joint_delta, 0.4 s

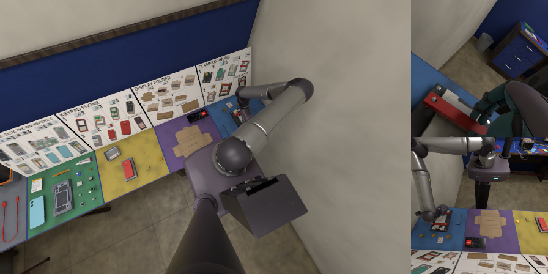R joints 70 87 43 85 103 -85 6, 293 -315 55, -7 -3 -100, -100 -5 7, 14, tips 14 31 124, 23 60 125, 7 59 125, -10 43 56, -22 42 51. Torso joints 875. Base. Camera -7 129 933, 33 -14 -93, -39 -92 0

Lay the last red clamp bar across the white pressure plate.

R496511495489496506499486t500510497i499495498m500495498r500499501l500500500 B500500500
